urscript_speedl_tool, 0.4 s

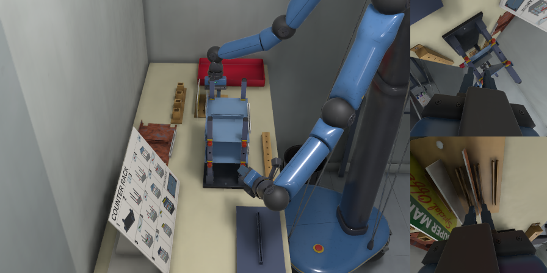R 42 1205 1724, 1 96 -27, 100 -1 -2, 16. L 130 1071 1132, -32 36 87, -71 -70 3, 24. Base. Camera 1246, 0 63 78, 100 0 0

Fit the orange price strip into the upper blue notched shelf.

speedl(in_tool([0.001, -0.001, 0.003, 0.00, 0.00, 0.00]), a=5) # right
rq_move(255) # right
speedl(in_tool([0.000, 0.000, 0.000, 0.00, 0.00, 0.00]), a=5) # left
rq_move(189) # left
set_base([0.000, 0.000, 0.000])
